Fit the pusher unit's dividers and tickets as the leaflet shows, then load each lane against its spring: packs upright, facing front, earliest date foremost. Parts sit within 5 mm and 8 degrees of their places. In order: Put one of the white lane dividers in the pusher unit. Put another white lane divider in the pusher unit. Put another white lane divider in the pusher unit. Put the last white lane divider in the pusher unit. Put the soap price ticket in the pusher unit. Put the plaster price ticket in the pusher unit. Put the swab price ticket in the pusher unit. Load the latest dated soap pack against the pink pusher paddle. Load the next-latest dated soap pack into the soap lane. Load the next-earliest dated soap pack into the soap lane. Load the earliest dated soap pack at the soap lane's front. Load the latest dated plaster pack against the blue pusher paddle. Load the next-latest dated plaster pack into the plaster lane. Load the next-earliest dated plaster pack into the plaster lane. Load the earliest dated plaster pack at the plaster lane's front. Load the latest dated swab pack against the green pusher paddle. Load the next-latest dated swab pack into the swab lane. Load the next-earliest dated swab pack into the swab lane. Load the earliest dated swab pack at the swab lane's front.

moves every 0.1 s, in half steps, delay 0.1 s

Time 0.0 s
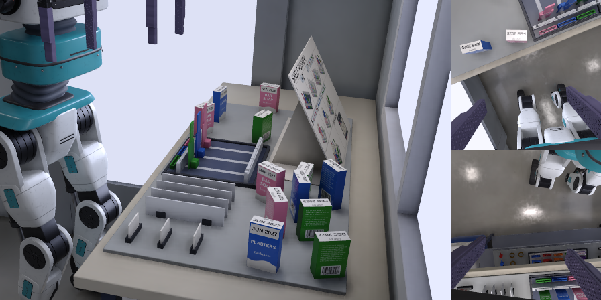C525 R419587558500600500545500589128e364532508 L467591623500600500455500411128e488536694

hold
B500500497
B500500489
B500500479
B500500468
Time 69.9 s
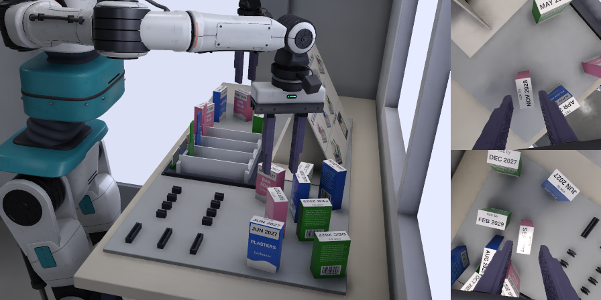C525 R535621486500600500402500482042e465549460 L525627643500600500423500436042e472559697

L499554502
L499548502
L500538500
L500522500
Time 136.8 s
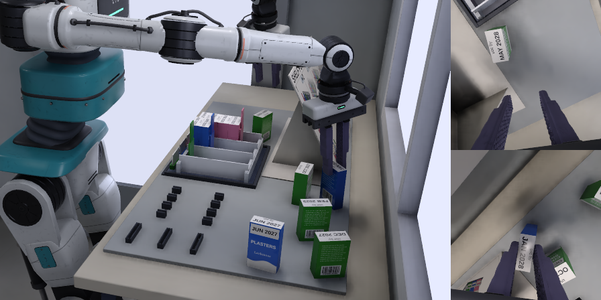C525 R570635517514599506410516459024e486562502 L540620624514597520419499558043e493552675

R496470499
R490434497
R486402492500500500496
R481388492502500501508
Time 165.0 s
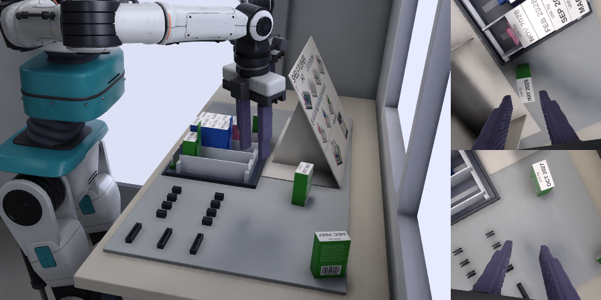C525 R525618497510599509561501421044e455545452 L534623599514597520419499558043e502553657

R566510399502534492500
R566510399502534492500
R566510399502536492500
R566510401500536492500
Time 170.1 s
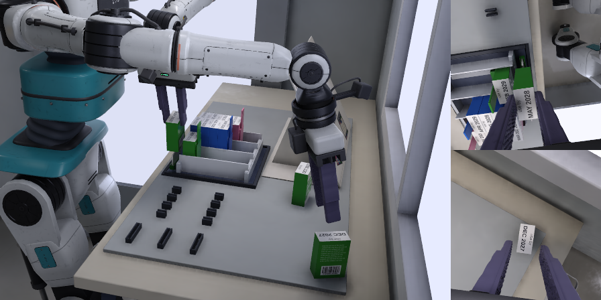C525 R553623452524597503513500401044e462554457 L479625554508593537403500523029e498546599

L500500500
L504500499
L523504494
L543506490500502500500
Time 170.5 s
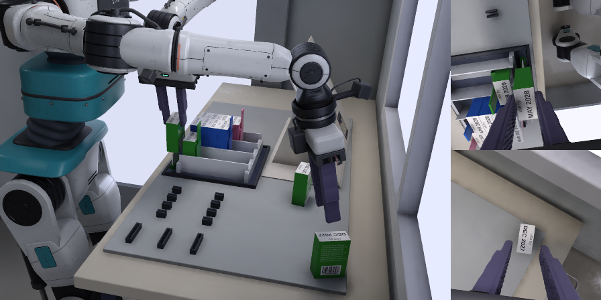C525 R553623452524597503513500401044e462554457 L479625554508593536403500523029e498546599

L550506486
L549504482501500498500
L531510486499500498500
L513518498494500498500
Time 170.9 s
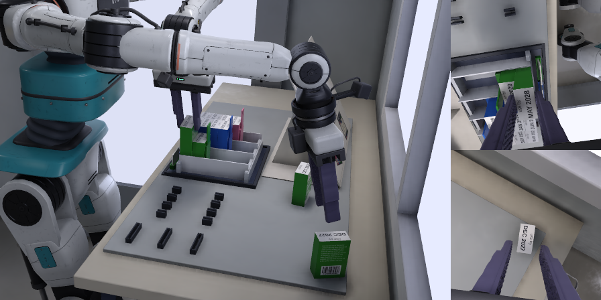C525 R553623453524597503513500401044e462554457 L489626551508593537403499523029e498548598

L506522508487500500500
L504524514483500501500
L500520515483500501500
L497512511487500502500
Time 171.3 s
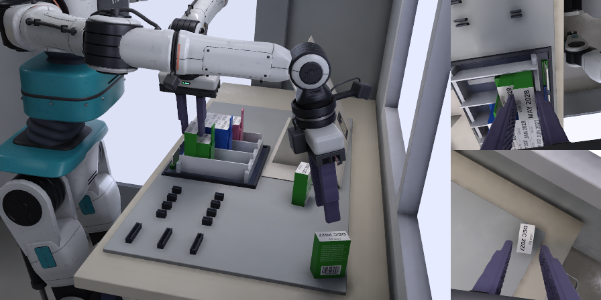C525 R553623452524597503513500401044e462554457 L490631552507595529403500523029e501550604

L496506505
Le499492502
hold
hold
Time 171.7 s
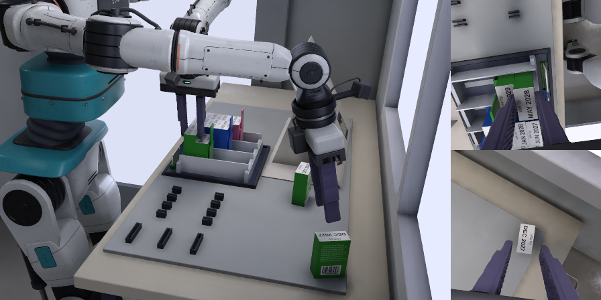C525 R553623452524597503513500401044e462554457 L490633554505597524403500523029e502550609

hold
L502500501500500500511
hold
hold
hold
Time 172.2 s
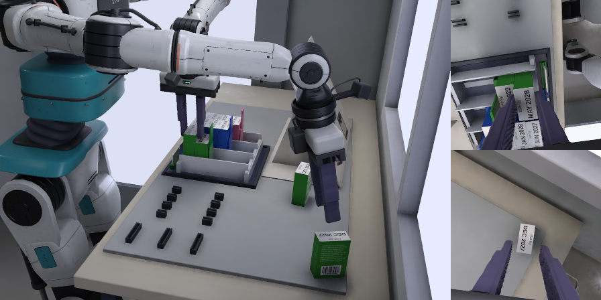C525 R553623452524597503513500401044e462554457 L490633554505597524403499523035e502550609

L498494499
L497472495
L492452491
L473460513
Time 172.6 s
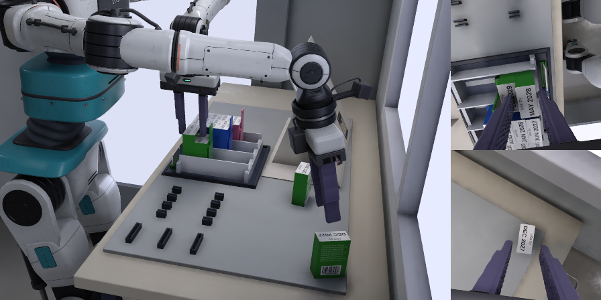C525 R553623452524597503513500401044e462554457 L489628553505597524403500523040e502547609

L459484538
L472504531
L490518512500500500500
L498534501
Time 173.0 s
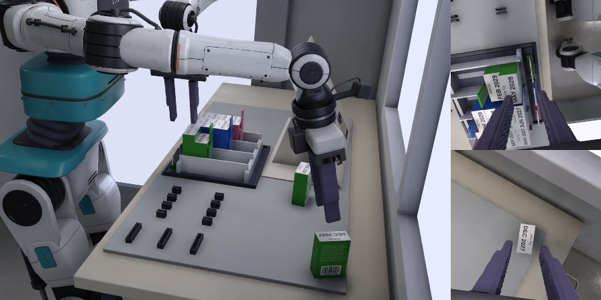C525 R553623453524597503513500401044e462554457 L483626558506597523403500523040e503547612

L501540498
L501532498
L500520500
L500508500
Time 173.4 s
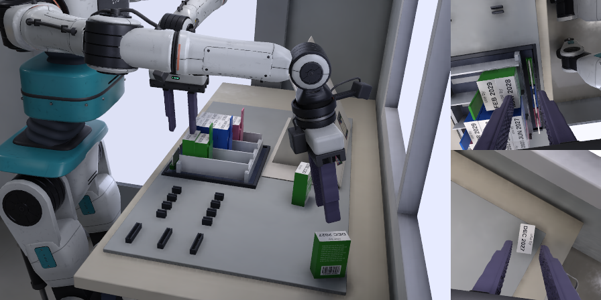C525 R553623452524597503513500401044e462554457 L483632558506597524403500523040e503550611

L500504500
hold
hold
R506522502
R510542501
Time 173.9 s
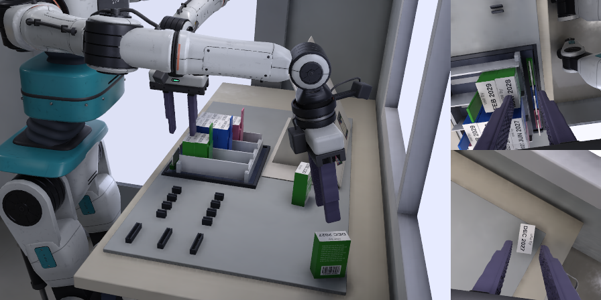C525 R553625453524597503513500401044e462555457 L483633558506597524403501523040e503550611

R514552502
R514552502
R512548502
R510538501
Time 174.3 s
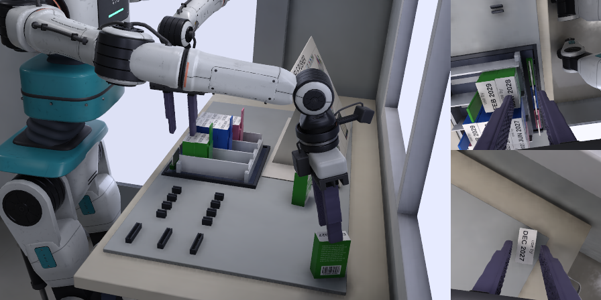C525 R556636453524597503513500401044e466561461 L483633558506597524403501523040e503550611

R506522502
hold
R500500500500502500500
R501498498500502500484
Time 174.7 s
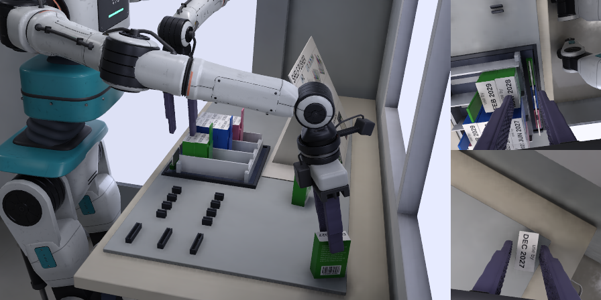C525 R557639453524597503513500401044e467562462 L483633558506597524403501523040e503550611

hold
hold
hold
hold
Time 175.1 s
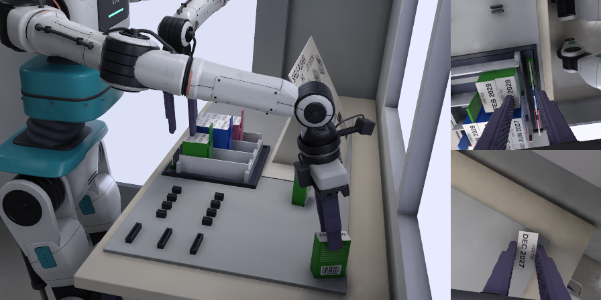C525 R557638453524597503512500401029e467562462 L483633558506597524403500523040e503550611

hold
R496476505500498500500 L503478509
R490454514500494500500e484466483 L510454524498500501500e504468537
R469456539501486498500 L524454553496500501500e508466571
R449472566501478498500 L533470583495500503500e510482605
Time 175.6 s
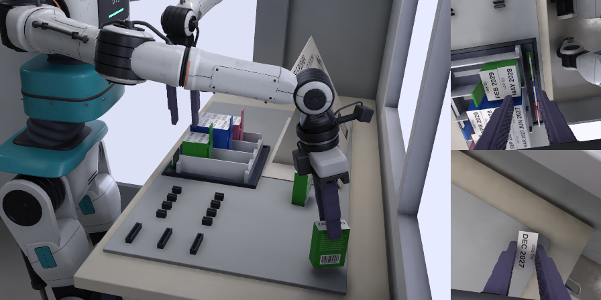C525 R555632455524597504516500401029e465559460 L485627562506597522403500523040e503547615

R435478583501472498500 L541480600493500502500e503490628
R427476595501468496500 L545482608493500502500e490492637
R422474600503466497500 L546484610493500502500e477498639
R421474601504464499500 L546484610493500502500e463504635
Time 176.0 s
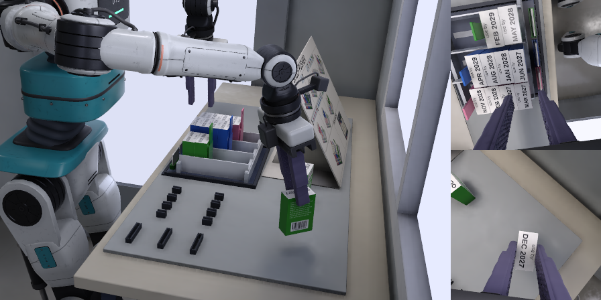C525 R538626478526596510540499409029e450552448 L496622587504599515403500523040e503544651

R421474601502464499500 L546486610493500502500e450508631
R422474600502464499500 L546486610493500502500e439510619
R422474600504464499500 L546484610494500500500
R422474600504466499500 L546484610496500501500
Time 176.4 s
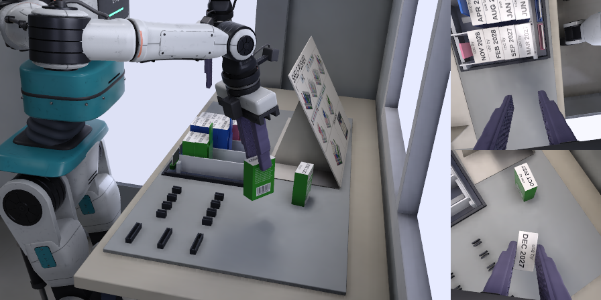C525 R521620500524595519564499423029e444549445 L507618612502600509403500524040e489547679

R421474601505466497500 L548484611495500503500
R421474601504464499500 L548484611493500502500
R422474600504464499500 L547486608494500500500
R421474601504464499500e521480515 L543486605494500500500
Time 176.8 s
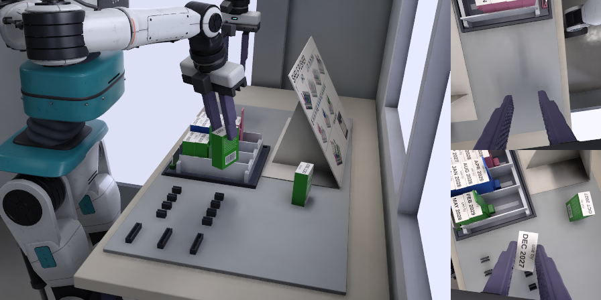C525 R506615520520594526580499440029e443548445 L517615633501600504403500524040e477550692

R421474601504464499500e529476521 L537488586496500501500
R420476599504466499500e536478528 L526490564498500499500
R423482594504468499500e542480534 L515494534500500500500
R430490587504470501500e547484537
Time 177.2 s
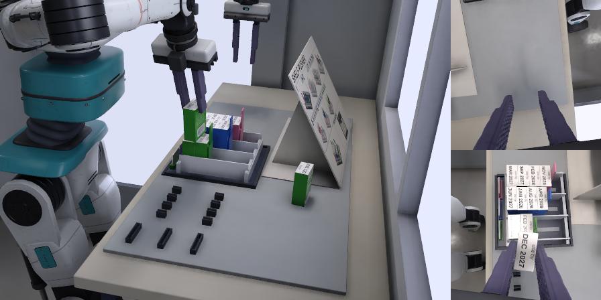C525 R489610542514594532593499462029e450543449 L524613650500600500403500523040e468553699

R449526564504476501500e541504529
R470564537504486501500e532526520
R487574515e522538511
R497566503502498501500e512534502
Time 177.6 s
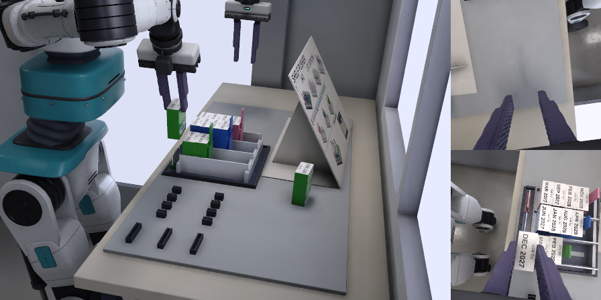C525 R479620554509593536597500477029e460546457 L524613651500600500403500523040e467553699

R500540500
hold
hold
hold
hold
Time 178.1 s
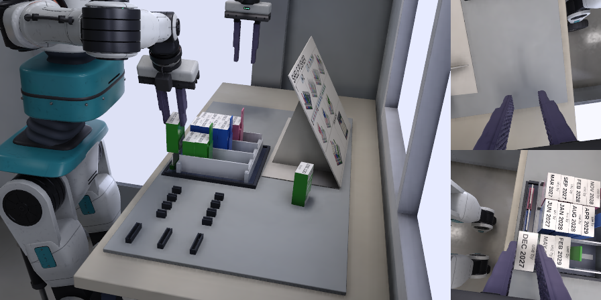C525 R479625555508593537597500477029e461548457 L524613650500600500403500523040e468553699

R523504492
R546506487
R551504482 L502500501
R550504480
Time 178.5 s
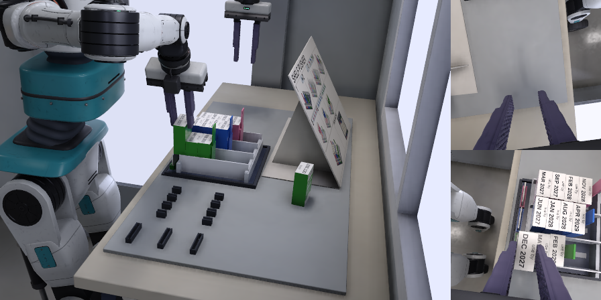C525 R485626553508593537597501477029e461549456 L524613650500600500403500524040e468553699

R533510487496502499500
R518516497494502498500
R508522507488500498500
R505524512481500501500
